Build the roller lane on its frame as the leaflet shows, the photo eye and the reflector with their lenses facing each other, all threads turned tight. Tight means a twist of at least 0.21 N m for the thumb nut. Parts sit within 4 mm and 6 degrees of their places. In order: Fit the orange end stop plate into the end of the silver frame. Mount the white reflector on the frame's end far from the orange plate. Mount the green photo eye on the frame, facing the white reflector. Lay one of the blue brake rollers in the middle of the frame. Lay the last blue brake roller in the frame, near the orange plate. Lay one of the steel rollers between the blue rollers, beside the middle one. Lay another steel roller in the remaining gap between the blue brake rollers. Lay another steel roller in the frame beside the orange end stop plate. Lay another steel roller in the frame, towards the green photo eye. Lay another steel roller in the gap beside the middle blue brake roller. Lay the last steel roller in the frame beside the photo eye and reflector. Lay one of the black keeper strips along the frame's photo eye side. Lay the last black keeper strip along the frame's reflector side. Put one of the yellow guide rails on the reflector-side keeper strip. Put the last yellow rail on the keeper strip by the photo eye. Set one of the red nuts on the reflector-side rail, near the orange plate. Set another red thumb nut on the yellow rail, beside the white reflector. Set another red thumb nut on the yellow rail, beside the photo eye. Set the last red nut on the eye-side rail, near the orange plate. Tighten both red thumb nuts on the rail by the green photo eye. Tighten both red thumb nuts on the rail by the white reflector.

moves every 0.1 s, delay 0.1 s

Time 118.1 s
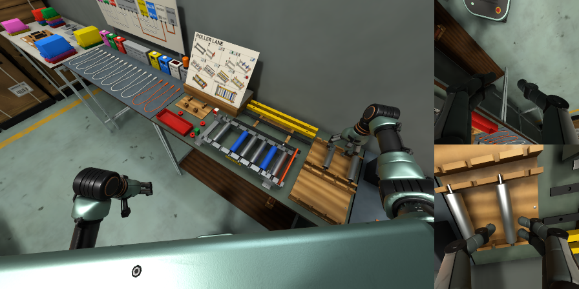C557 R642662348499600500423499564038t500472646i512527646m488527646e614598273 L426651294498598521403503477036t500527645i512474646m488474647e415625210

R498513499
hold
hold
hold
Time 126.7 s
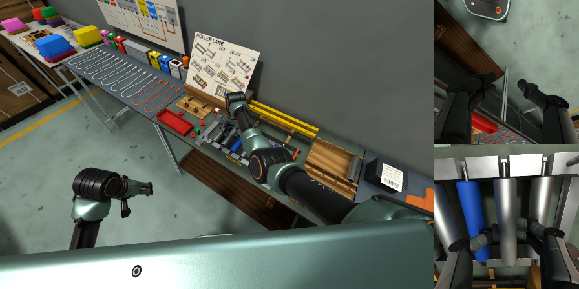C557 R518669375500600501418500557025t500480645i512522646m488522646e537602298 L427651294498598520403503477036t500527645i512474646m488474647e416624209

R501508498
R501505499
R501501499
hold
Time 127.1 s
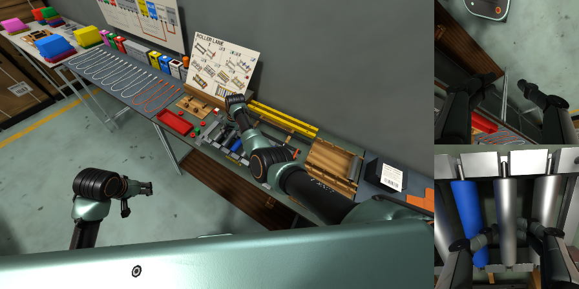C557 R518671376500600501418500557025t500480645i512522646m488522646e537601299 L427651294498598521403503477036t500527645i512474646m488474647e416624210

hold
R501500499t500524489i500478492m500478491
R501498499t500509497i500492498m500492498
Rt500499500i500501500m500501500
R500499499t500498500i500502500m500502500
Rt500497500i500503500m500503500
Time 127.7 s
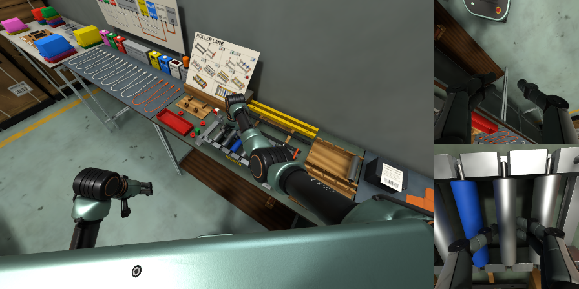C557 R518671375500600501418500557027t500478645i512522646m488522646e537601298 L427651294498598520403503477036t500527645i512474646m488474647e416625210

R501496498i500504500m500504500
R501481498
R505466497t500498500i500502500m500502500
R518460493t500498500
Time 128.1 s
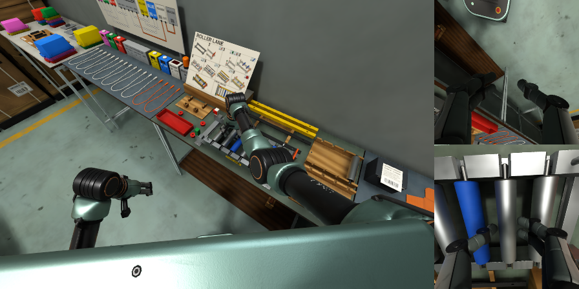C557 R518668375500600501418499557033t500475645i512526646m488526646e537602298 L427651294498598520403503477036t500527645i512474646m488474647e416624210

R534464488t500497500
R547478485500500500500
R554489484
R555497484
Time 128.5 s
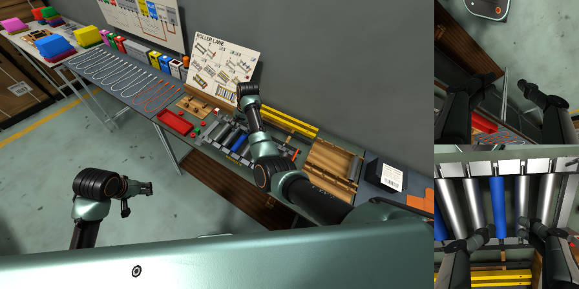C557 R531654372500600502418499557037t500473645i512527646m488527646e543609293 L427651294498598521403503477036t500527645i512474646m488474647e416624210

R556499484
R555500483
R555499482
R555499482
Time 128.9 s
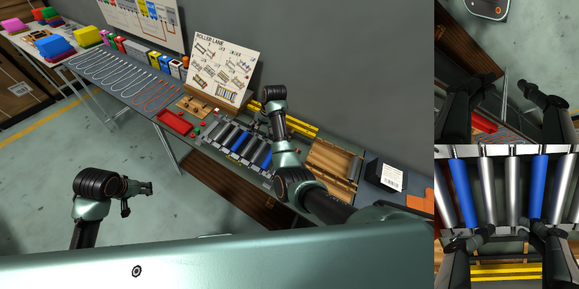C557 R553653365500600501418499557037t500472645i512527646m488527646e559615287 L427651294498598520403503477036t500527645i512474646m488474647e415624210

R554499483
R556499483
R555499483
R554499483
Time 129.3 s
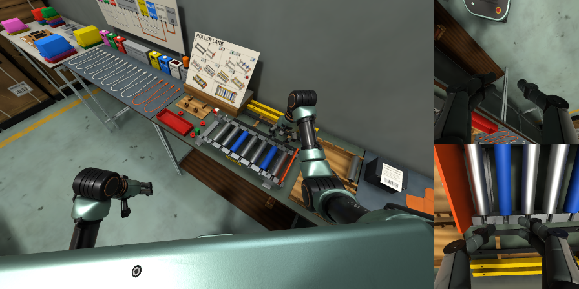C557 R577653358500600501418499557037t500472645i512527646m488527646e579617281 L427651294498598521403503477036t500527645i512474646m488474647e415624210

R554499483
R555499483
R555499483
R553499483
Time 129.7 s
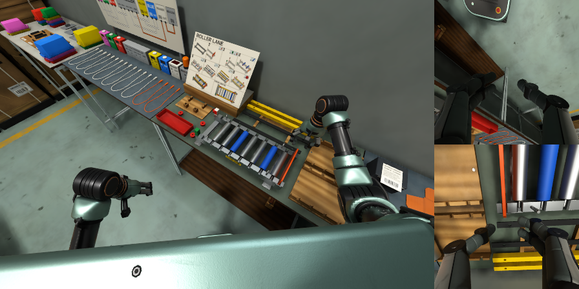C557 R600653351500600501418499557037t500472645i512527646m488527646e600611273 L427651294498598520403503477036t500527645i512474646m488474647e415624210

R553499483500501500500
R553499484
R554499483
R554499483
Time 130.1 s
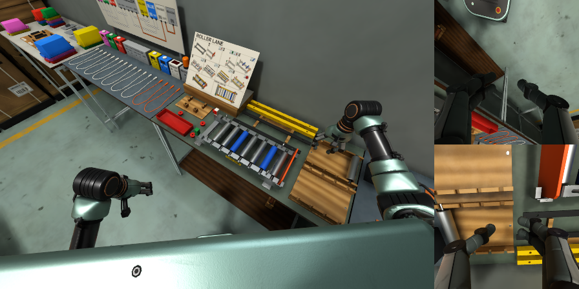C557 R623653345500600501418499558037t500472645i512527646m488527646e615601265 L427651294498598521403503477036t500527645i512474646m488474647e415625210

R554498483
R553498483
R551500483
R549508484
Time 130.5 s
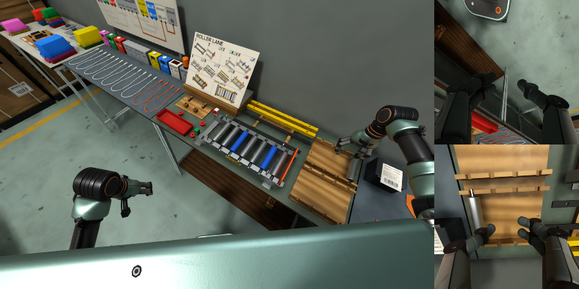C557 R646653338499600501418499558037t500472645i512527646m488527646e624591261 L426651294498598521403503477036t500527645i512474646m488474647e415625210

R543517487
R525526492
R510530496499500499500
R501522498
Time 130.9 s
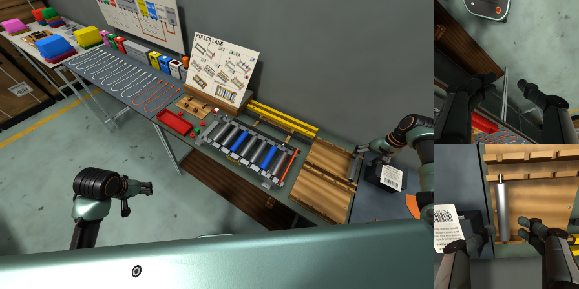C557 R664661333499600501418499558037t500472645i512527646m488527646e624590265 L426651294498598521403503477036t500527645i512474646m488474647e415625210

R498512499
R498504499
hold
R499499499
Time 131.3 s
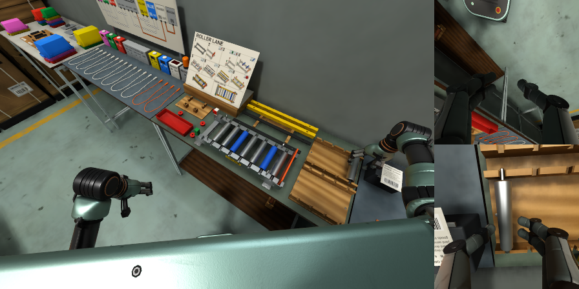C557 R664668332500600500418500558037t500472645i512527646m488527646e621593268 L427651294498598520403503477036t500527645i512474646m488474647e415625210

hold
hold
hold
hold
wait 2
